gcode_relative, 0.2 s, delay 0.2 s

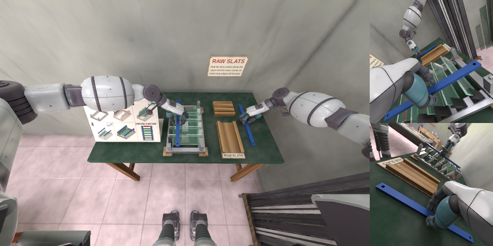R 633 -436 22, 0 6 -100, 2 100 6, 16, tips 20 38 153, 33 74 154, 8 74 154. L 567 45 113, 0 -5 -100, -2 100 -5, 31, tips 21 -32 153, 34 -84 155, 9 -84 155. Base. Head 0 54. Camera 114 1 728, 58 0 -81, 0 -100 0

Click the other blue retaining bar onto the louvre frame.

T1 G91 G1 X0.0 Y0.0 Z0.0 A0.0 B0.0 C0.0 S1.2
T2 G91 G1 X0.0 Y0.0 Z0.0 A0.0 B0.0 C0.0 S17.7
T2 M100 (thumb) 0.1 -2.7 0.0
T2 M100 (index) 0.0 2.9 0.0
T2 M100 (middle) 0.0 3.0 0.0
